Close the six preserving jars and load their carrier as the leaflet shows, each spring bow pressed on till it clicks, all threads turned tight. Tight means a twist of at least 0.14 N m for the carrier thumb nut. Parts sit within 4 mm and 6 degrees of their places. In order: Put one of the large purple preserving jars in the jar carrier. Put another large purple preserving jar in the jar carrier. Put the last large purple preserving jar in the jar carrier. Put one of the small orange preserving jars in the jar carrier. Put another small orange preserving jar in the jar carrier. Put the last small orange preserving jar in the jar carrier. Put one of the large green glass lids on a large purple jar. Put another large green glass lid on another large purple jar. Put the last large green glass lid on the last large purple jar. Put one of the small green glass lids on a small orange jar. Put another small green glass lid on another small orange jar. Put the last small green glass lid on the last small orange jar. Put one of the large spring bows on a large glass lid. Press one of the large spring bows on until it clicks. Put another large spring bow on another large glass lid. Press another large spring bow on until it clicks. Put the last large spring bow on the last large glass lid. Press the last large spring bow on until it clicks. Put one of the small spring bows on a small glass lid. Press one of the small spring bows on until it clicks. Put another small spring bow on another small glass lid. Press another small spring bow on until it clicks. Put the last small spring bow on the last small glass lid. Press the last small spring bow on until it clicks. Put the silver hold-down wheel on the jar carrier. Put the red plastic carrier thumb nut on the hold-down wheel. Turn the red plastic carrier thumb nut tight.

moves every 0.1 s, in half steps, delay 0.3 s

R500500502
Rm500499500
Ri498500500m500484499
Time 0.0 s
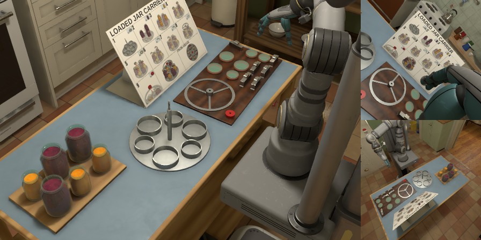C543 R575674526500600500419500558080t513490603i518589604m503590605e580626437

Ri496500500m500463488
Ri496500500m501453468
Ri497500500m502464463
Rm501484473
Rm501496488
Rm500498494
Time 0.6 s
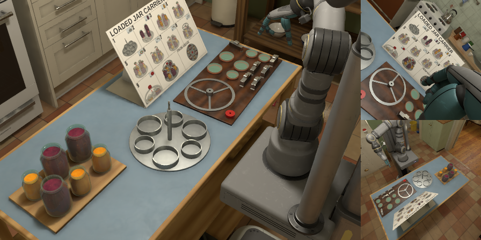C543 R575674526500600500419500558065t513490603i514589604m504545585e580626437

Rm500500496
Rm500500497 B500505500
B499517500
B498533500
B497548500
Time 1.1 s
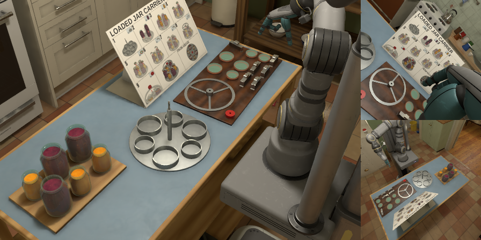C543 R575674526500600500419500558060t513489603i513589604m505537563e580626437

B497557500
B497559500
B497554500
B497544500
B498529500
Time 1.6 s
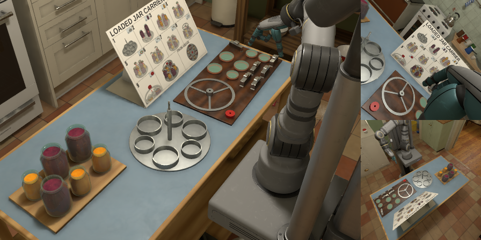C543 R564674508500600500419500558061t513489603i513589604m505537563e571626422

B499513500
hold
hold
hold
hold
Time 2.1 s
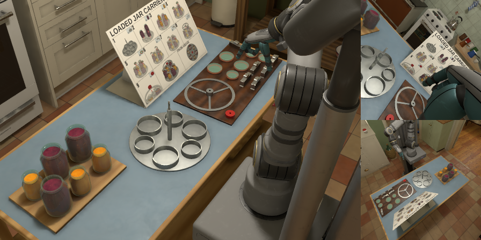C543 R555674494500600500419500558061t513489603i513589604m505537563e560625406

hold
hold
R472500498500496500500t500503501i500497501
R444500494500492500500t500505501i500496501
R404500490500484500500
R379500486500478500500t500505501i500496501
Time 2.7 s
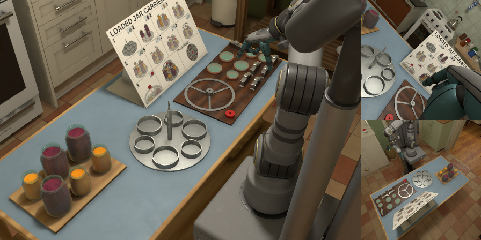C543 R556674495500600500419500558061t513489603i513589604m505537563e561626406

R359500483500470500500t500508502i500491502m500500499
R351500480500466500500t500502500i500498500
R347500480500464500500t500507501i500493501
R347500480500462502500t500514501i500486501m500500497
R347500482500462502500t500497499i500503499m500500501
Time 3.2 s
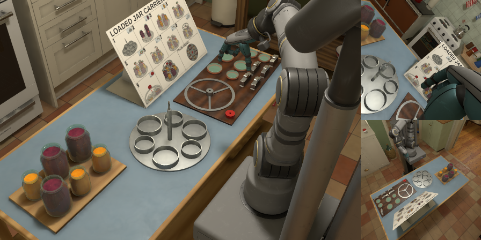C543 R539674493500600500413500549050t513497605i513582606m505537562e561626405

R347500482500462502500m500500501
R345500481500462502500
R345500479500464502500
R345500479500468502500
R345500481500472502500
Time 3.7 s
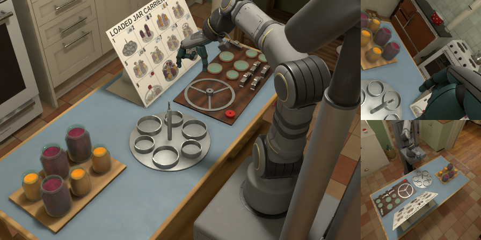C543 R509674489501600500403500526044t513501605i513578606m505537562e561625411

R347500482500478502500
R347502482500482502500
R349510482500488502500
R351524482502492502500
R361548486
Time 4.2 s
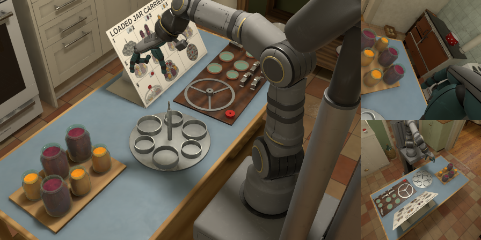C543 R479674484501600500400501505050t513496604i513582605m505537562e557624428

R372574487
R390600490500504500500e431546557
R408620491500506500500e436546547
R420632492500508500500
R428636494502508502500
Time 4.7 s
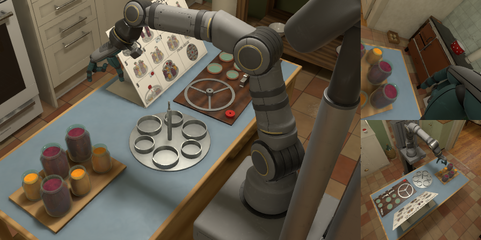C543 R451679481500600500400500499050t513496604i513582605m505537562e545630444

R434634494
R440628495
R450610497502500500500
R460586496
R476552499
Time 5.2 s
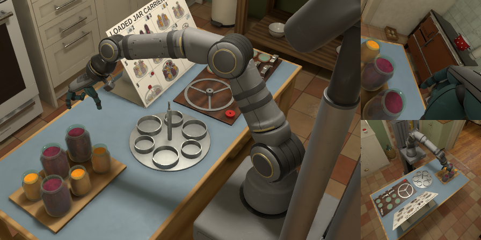C543 R436701478500600499400500502050t513496604i513582605m505537562e532640452

R488526500
hold
hold
hold
hold
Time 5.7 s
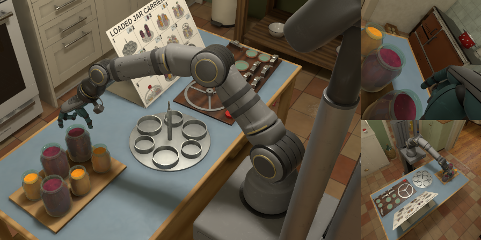C543 R427720477500600500400500503050t513496604i513582605m505537562e523648455

hold
R502498502
hold
R502496502
R502498502
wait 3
R498514500
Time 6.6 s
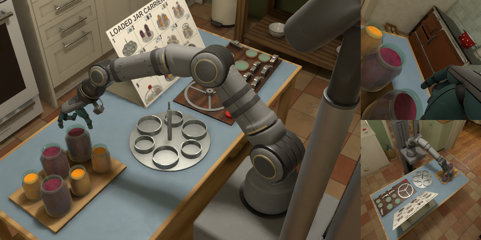C543 R427720478500600500400500503050t513496604i513582605m505537562e523648455

R496528499498498500500
R496538499
R498538502
R500526502
hold
R502506500
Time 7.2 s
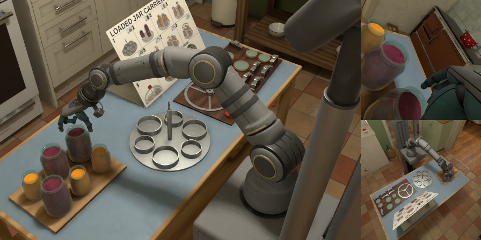C543 R426723478500600500400500502050t513496604i513582605m505537562e522650456

hold
hold
hold
R500498500t500506500i500494500
hold
